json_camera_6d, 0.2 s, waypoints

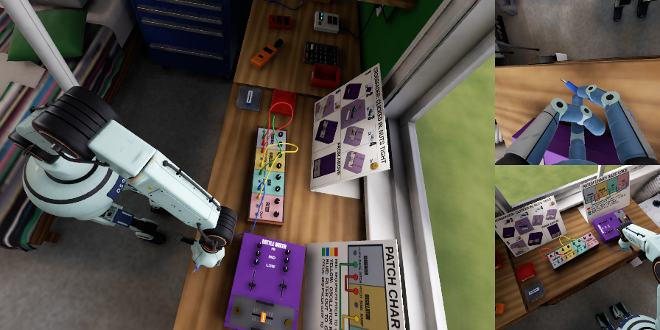R -141 300 770, -30 62 73, 63 -44 64, 13, tips 0 27 99, 7 4 146, -7 4 146. Base. Camera 1759, 6 -42 -90
{"arm": {"position": [-0.141, 0.300, 0.770], "rotation": [-0.713, -0.652, 0.259, 0.634, -0.439, 0.637], "gripper": 0.013, "thumb": [0.000, 0.027, 0.099], "index": [0.007, 0.004, 0.146], "middle": [-0.007, 0.004, 0.146]}, "base": [0.000, 0.000, 0.000]}

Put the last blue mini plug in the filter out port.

{"arm": {"position": [-0.138, 0.283, 0.766], "rotation": [-0.711, -0.654, 0.258, 0.634, -0.439, 0.637], "gripper": 0.000, "thumb": [0.000, 0.027, 0.100], "index": [-0.003, 0.003, 0.141], "middle": [0.003, 0.003, 0.141]}, "base": [0.000, 0.000, 0.000]}
